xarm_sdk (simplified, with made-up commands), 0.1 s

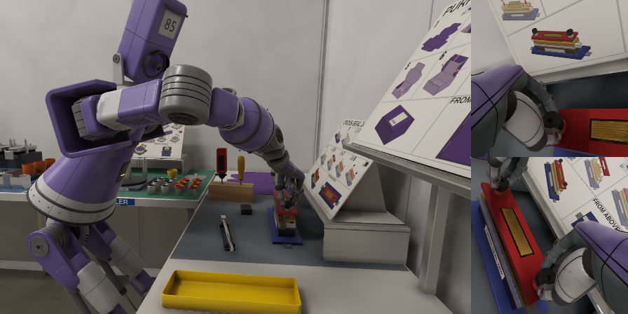R 577 -57 118, 0 -1 -100, 77 63 -1, 20, tips 14 30 124, 23 65 125, 5 65 124, -10 43 55. L 577 143 116, 0 0 -100, -84 -55 0, 20, tips 14 -29 124, 24 -64 124, 6 -64 124, -10 -43 55. Base. Camera 469 -887 382, -6 99 -16, 100 7 2
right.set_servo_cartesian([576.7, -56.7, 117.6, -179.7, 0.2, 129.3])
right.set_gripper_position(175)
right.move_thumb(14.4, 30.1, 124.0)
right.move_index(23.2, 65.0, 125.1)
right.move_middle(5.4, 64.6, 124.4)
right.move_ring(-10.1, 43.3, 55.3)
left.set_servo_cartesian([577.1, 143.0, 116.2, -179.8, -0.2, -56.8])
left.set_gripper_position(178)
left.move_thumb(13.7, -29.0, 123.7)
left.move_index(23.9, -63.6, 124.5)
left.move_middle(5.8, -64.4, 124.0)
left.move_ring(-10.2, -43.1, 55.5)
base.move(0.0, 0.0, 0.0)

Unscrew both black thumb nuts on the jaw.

right.set_servo_cartesian([577.3, -55.2, 116.5, -179.7, 0.1, 146.7])
right.set_gripper_position(44)
right.move_thumb(16.5, 55.8, 114.8)
right.move_index(21.7, 52.3, 121.3)
right.move_middle(5.6, 53.3, 120.4)
right.move_ring(-10.1, 43.3, 55.2)
left.set_servo_cartesian([577.8, 143.6, 116.1, -179.7, 0.3, -38.6])
left.set_gripper_position(46)
left.move_thumb(18.2, -55.1, 113.9)
left.move_index(21.7, -51.6, 120.6)
left.move_middle(6.1, -54.7, 120.1)
left.move_ring(-10.2, -42.7, 55.9)
base.move(0.0, 0.1, 0.0)
